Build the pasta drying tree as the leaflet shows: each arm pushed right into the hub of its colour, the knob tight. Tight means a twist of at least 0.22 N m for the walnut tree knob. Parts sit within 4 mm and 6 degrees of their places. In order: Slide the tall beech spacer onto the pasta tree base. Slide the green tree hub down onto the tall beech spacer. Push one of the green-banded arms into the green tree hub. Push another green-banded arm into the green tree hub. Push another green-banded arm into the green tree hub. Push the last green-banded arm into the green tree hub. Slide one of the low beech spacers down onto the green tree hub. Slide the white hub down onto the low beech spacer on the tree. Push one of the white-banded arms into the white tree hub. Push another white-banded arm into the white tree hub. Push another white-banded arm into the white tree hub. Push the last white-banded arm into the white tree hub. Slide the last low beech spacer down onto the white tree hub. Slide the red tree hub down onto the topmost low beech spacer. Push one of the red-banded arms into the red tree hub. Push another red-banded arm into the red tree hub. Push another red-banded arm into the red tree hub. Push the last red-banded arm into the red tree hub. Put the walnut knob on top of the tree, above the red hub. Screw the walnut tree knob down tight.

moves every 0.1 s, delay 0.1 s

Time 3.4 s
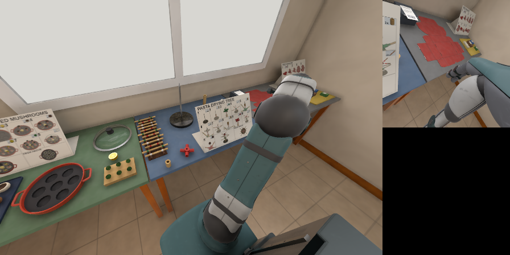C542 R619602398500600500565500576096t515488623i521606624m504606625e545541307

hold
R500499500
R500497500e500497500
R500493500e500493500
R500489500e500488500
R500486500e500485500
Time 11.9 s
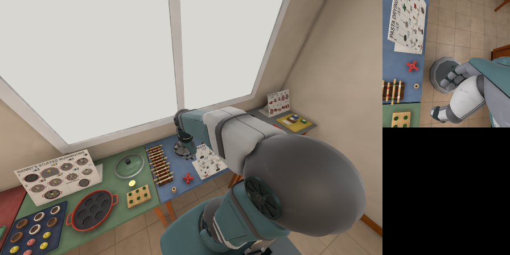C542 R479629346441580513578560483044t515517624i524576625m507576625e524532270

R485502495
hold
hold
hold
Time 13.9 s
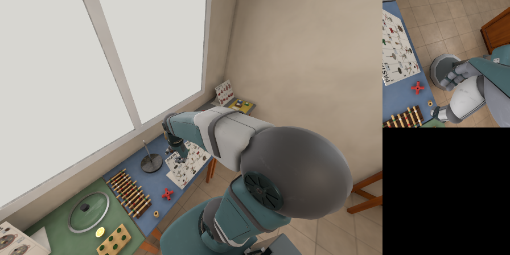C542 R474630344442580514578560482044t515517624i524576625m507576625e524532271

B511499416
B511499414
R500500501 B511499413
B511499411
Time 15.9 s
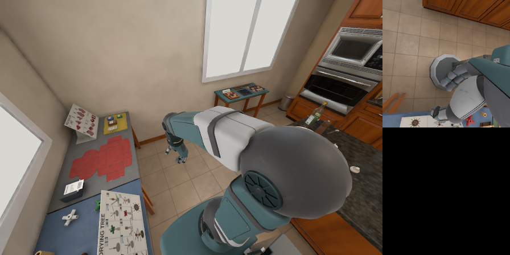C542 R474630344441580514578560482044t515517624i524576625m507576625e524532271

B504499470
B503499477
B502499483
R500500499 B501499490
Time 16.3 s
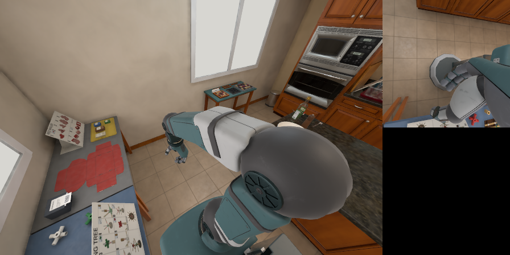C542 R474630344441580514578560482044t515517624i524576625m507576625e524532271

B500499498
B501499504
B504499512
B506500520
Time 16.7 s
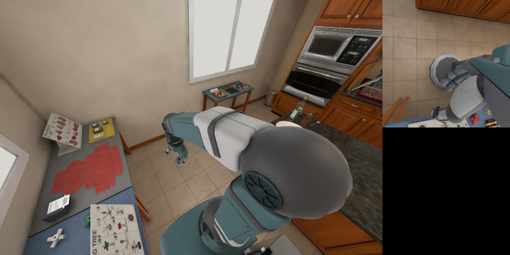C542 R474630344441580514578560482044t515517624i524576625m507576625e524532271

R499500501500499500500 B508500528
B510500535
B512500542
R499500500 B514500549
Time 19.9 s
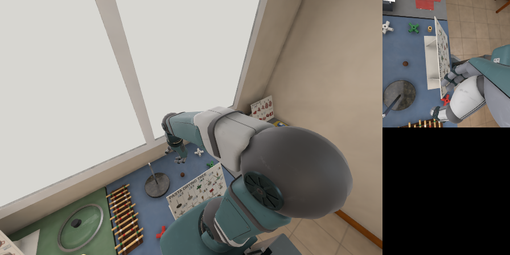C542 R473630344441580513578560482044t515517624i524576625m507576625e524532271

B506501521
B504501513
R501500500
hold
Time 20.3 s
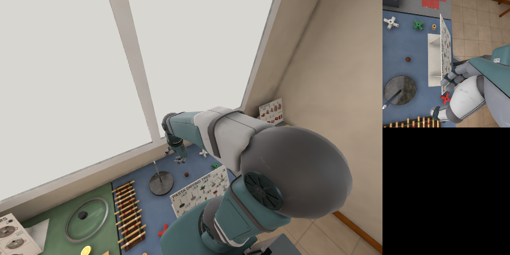C542 R473630344441580513578560482044t515517624i524576625m507576625e524532271

hold
hold
hold
R501510510502494501500 B500500500
R503521521505487502500
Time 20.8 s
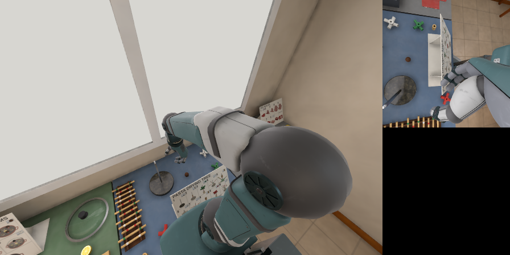C542 R473630344441580513578560483044t515517624i524576625m507576625e523532272

R505534534508478503500
R506541542510472502500
R507546546512469501500
R507546548514467499500
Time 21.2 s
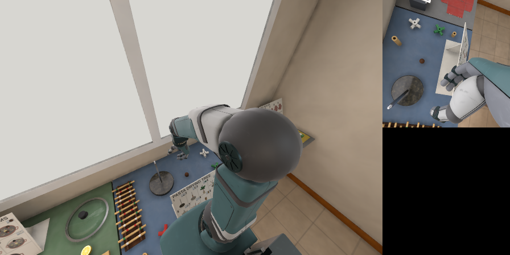C542 R475645358436577501576563516044t515517624i524576625m507576625e515533288

R507546548515465497500
R507546548516464495500
R507546547516464493500
R507545546516465491500
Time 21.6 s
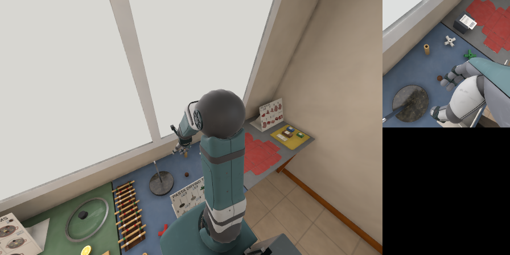C542 R477661374442581488563554557044t515517624i524576625m507576625e510538306

R506544545516465490500
R505543544516465488500
R505543543516465487500
R504543542517466486500
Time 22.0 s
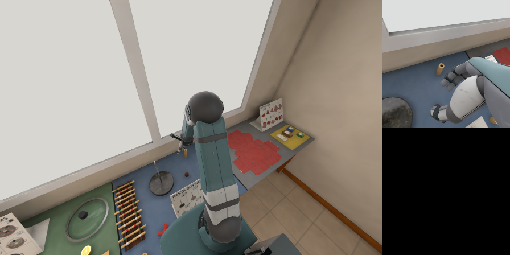C542 R479682394467592481526528593044t515517624i524576625m507576625e505554332

R503542540517467485500
R503542539517467483500
R503542539517468482500
R503542539517469481500
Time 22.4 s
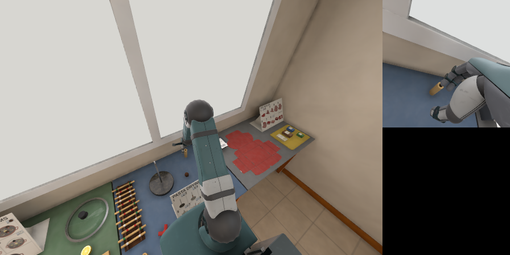C542 R482700411496600494483506598044t515517624i524576625m507576625e503571347

R503542538517470479500
R503542537517470478500
R503542535517472478500
R503540533516474478500
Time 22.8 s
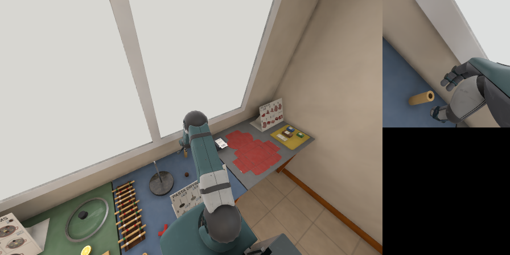C542 R484717427523595520443496582044t515517624i524576625m507576625e501591356

R502532527513480482500
R501522519510486487500
R500511510506493493500
R500504503
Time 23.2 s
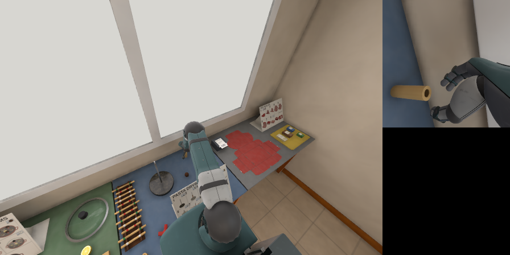C542 R485728437535585540425500566044t515517624i524576625m507576625e501603359

hold
hold
R497510497501499500500
R494521493
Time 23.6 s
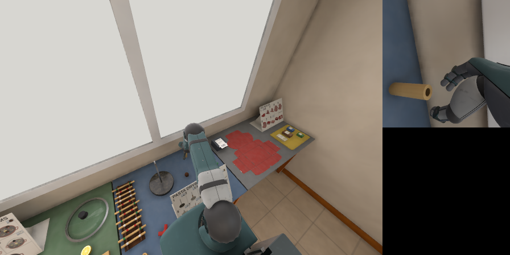C542 R485729438536583543423500564044t515517624i524576625m507576625e500606359

R495525494500499500500
R498521497
R500513499
hold
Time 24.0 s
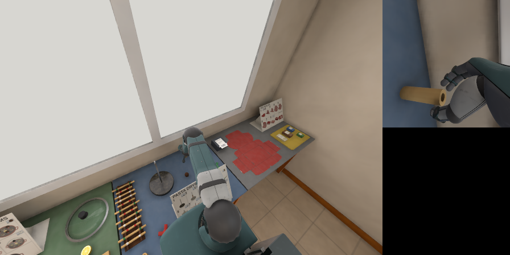C542 R484738436535583543423500563044t515517624i524576625m507576625e499614360

hold
Rt500505500i500495500m500495500
hold
Rt500505500i500495500m500495500
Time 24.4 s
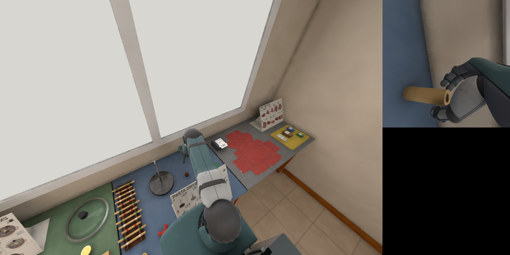C542 R484739436535583543423500563037t515521624i524573625m507573625e499614360

Rt500504500i500495500m500495500
Rt500504500i500495500m500495500
Ri500495500m500495500
Rt500504500i500495500m500495500
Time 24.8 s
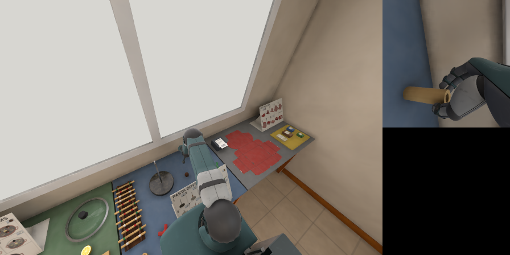C542 R484739436535583543423500563028t515524624i524567625m507567625e499614360

Rt500499500i500495500m500495500
Rt500502500i500499500m500499500
Rt500509498i499498499m500498499
Rt501517496i499496498m500496497
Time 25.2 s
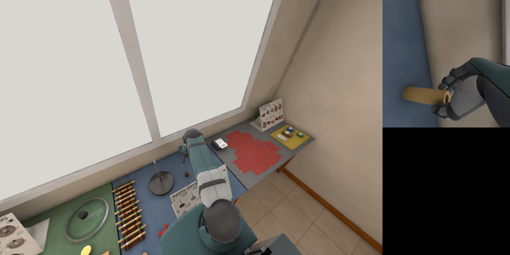C542 R484739436535583543423500563025t515525624i524565626m507565626e499614360

Rt501516496i499494498m499494497
Rt501515496i499492498m499492497
R500498500i499491498
R499486499
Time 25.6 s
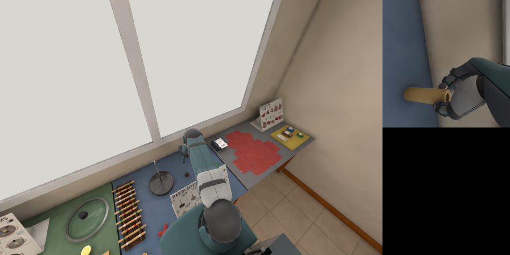C542 R484739436535583543423500563023t515527624i524565625m506565625e499614360

R497472496500499500500
R489460484500497500500
R481456472500495499500
R476454464500493499500
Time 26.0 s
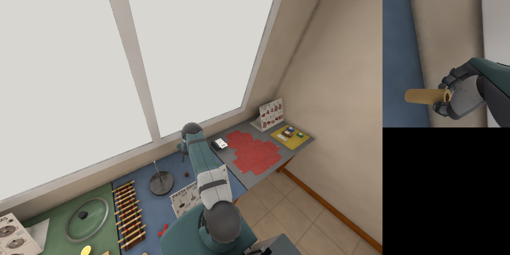C542 R479724430534583545420500560022t515527624i524564625m506564625e497598357

R474454461500493500500
R473454459500493500500
R473454459499492500500
R473453460499492500500
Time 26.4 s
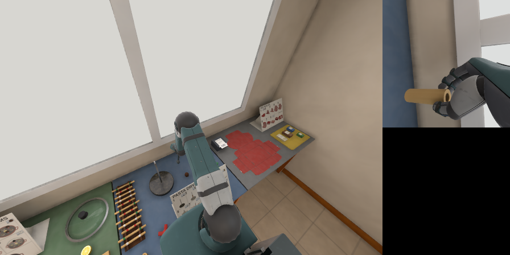C542 R468705414529582549414500551022t515527624i524564625m506564625e492577347

R473451461500492500500
R474449462500491500500
R475448464500491499500
R475448464500491499500
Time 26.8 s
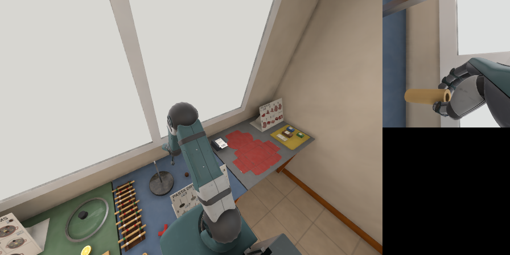C542 R458684399523582553409500540022t515527624i524564625m506564625e490558331

R475448464500491499500
R475449463500491500500
R474451461500490500500
R472459458499490500500
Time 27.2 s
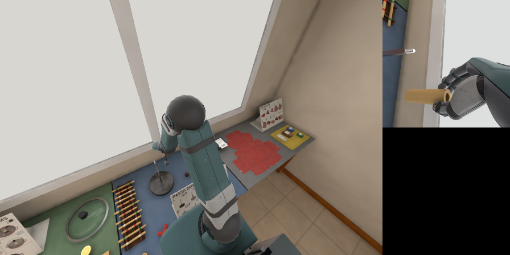C542 R447663384516581556404500528022t515527624i524564625m506564625e495544312

R471468458498490500500
R475482466498492500500
R481493475498494501500
R489499486
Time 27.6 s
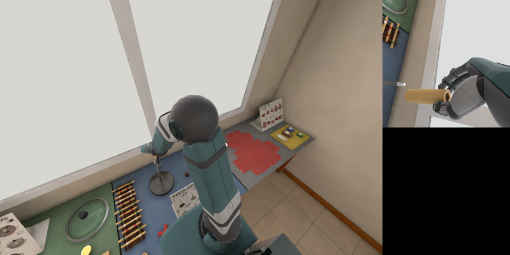C542 R438654370510582556401500517022t515527624i524564625m506564625e498538301

R495500494
hold
hold
R499507501495504501500
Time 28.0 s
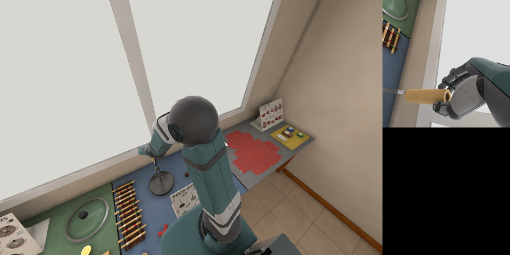C542 R436655369509583556401500516022t515527624i524564625m506564625e498538300

R498515503491508502500
R498518503492506501500
R499518501
R500518499
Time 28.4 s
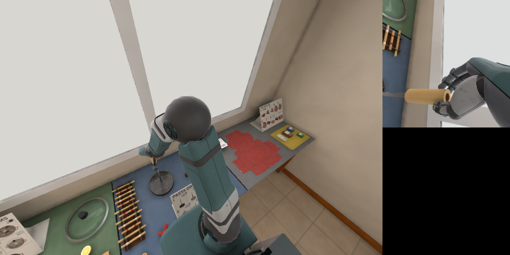C542 R436661369512588547403500523022t515527624i524564625m506564625e494541305

R501520499
R500528500
R500538501
R500547500
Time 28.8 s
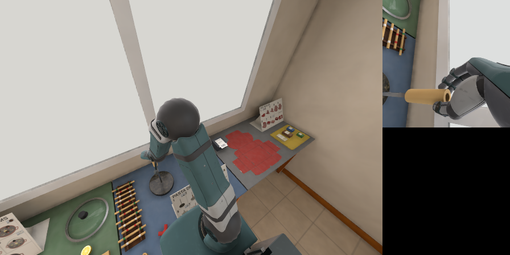C542 R436673369512588547403500523022t515527624i524564625m506564625e487547312

R500552500
R500554499
R500554500
R500554499
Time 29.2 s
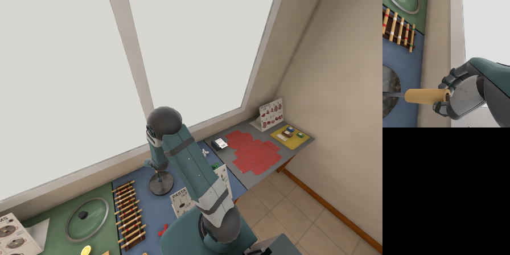C542 R436692369512588547403500523022t515527624i524564625m506564625e478558321

R500554499
R500554499
R500553499
R500549499
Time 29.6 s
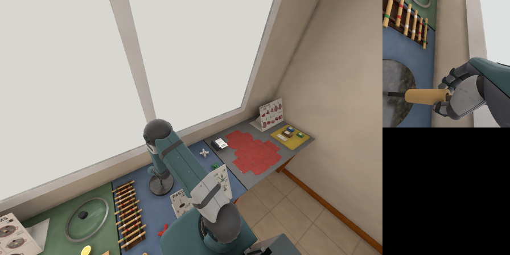C542 R436718369512588547403500523022t515527624i524564625m506564625e467582333

R500544499
R500534499
R500522500
R500511499
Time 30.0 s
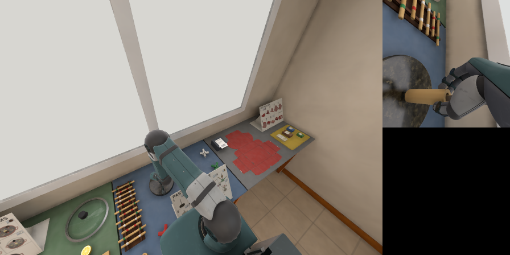C542 R436732369512587547403500523022t515527624i524564625m506564625e463596337

hold
hold
R500501500500500500500
R500500500
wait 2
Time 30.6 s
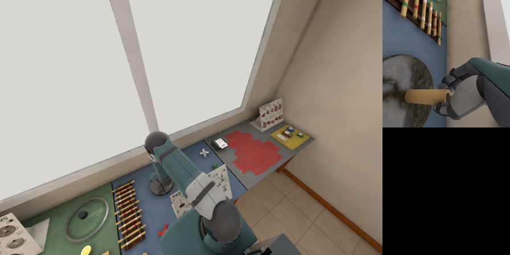C542 R436733369511587547403500523022t514527624i524564625m506564625e463597337

hold
R500500500
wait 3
Rt503515496m501494498
Rt501507499i499496499m500497499
R500501500t500499500i500501500m499500500
Rt500498500i500502500m499502500
Rt500496500i500505500m500504500
Rt501491500i500512500m501511500
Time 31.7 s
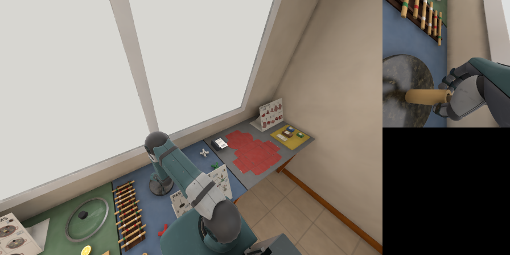C542 R436733369511587547403500523027t514524624i524565625m505566625e463597337

hold
Rt501496500i500506500
hold
hold
hold
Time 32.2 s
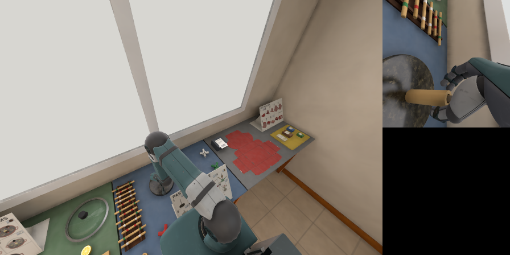C542 R436733369511587547403500523044t515517624i524576625m506576625e463597337

hold
R498499487500498500500
R495496476499496500500
R494484476498497500500
R494470483496499500500
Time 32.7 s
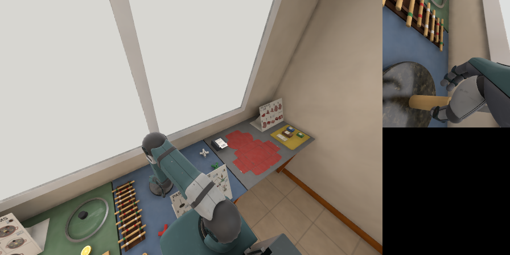C542 R434730362509588547402500519044t515517624i524576625m506576625e461594334

R495452492493503500500
R495440497491505499500
R496434501490508499500
R497432504488510498500
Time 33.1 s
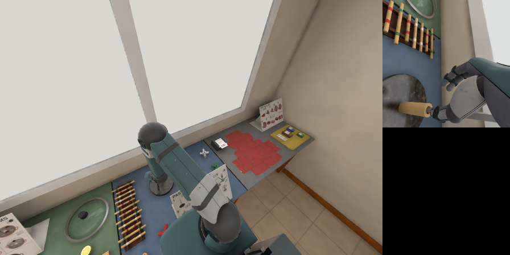C542 R432708360512592536403503525044t515517624i524576625m506577625e467571325

R498433510486513498500
R499434515485517498500
R502439525482522497500
R504448534480528496500
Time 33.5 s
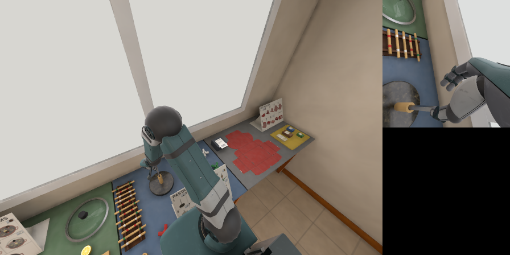C542 R432682364520597512412513545044t515517624i524576625m506577625e482552316

R506468542479532496500
R508491546480534496500
R509519546481535496500
R509540543483534496500
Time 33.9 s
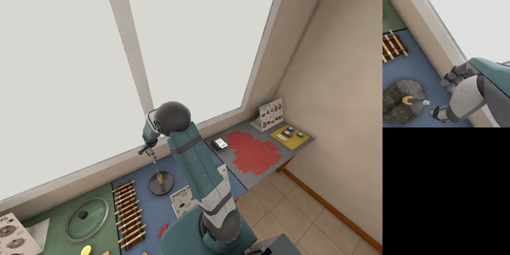C542 R435677380521594473442534574044t515517624i524576625m506577625e483557325

R508555536486529496500
R506562527489524497500
R504565519492520497500
R502567513494518498500
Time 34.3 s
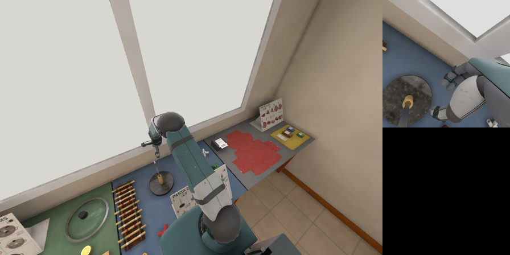C542 R437700391512586450474551582044t515517624i524576625m506577625e478580341

R501567510495515498500
R500568506496513498500
R499565503496512498500
R499561501497510498500
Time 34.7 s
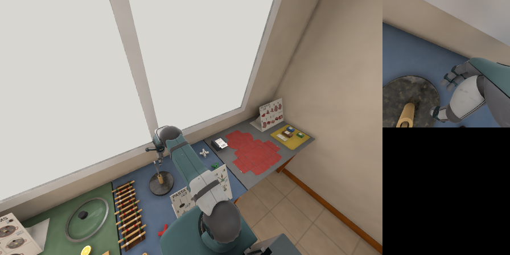C542 R437724393505581442491558581044t515517624i524576625m506577625e475599347

R499547500499507499500
R499532500500505500500
R499516500
hold
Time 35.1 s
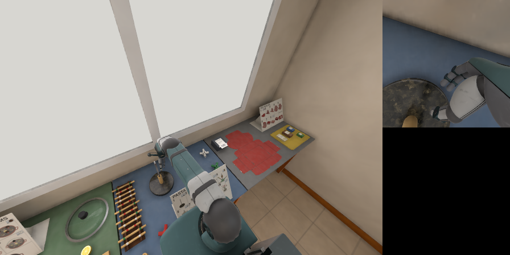C542 R436742393500580439500561580044t515517624i524576625m506577625e474621349

hold
hold
R501511500500501500500
R502522500500502500500
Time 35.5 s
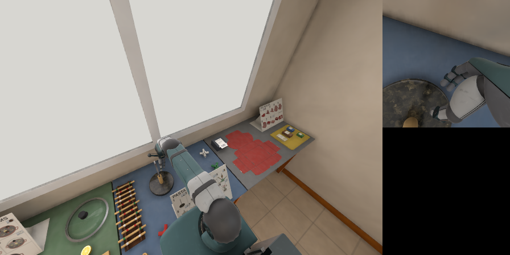C542 R436743394500580440500560580044t515517624i524576625m506577625e474622349

R503526499500502500500
R502521499
R501515495
R500508491
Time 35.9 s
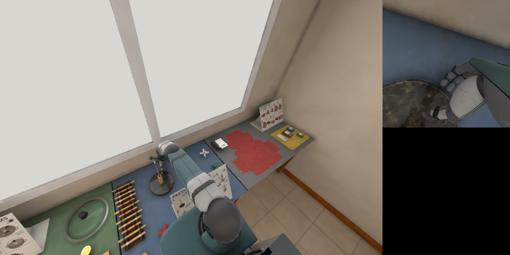C542 R437752393499580440501560580044t515517624i524576625m506577625e475631348

R500504487
R500501485
R500502481
R500503477i499497500m501494501
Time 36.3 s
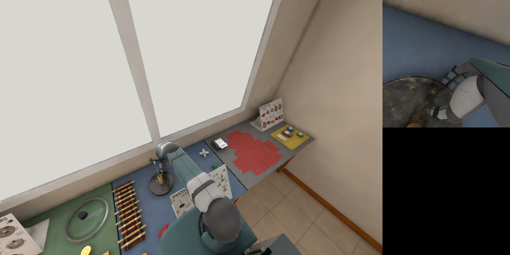C542 R436752389498581441501559581050t515517624i524581626m506584625e473626347

R500505475i499494500m501491501
R500505475i499492500m500488500
R501504483i499493499m500489499
Ri499493499m500489499
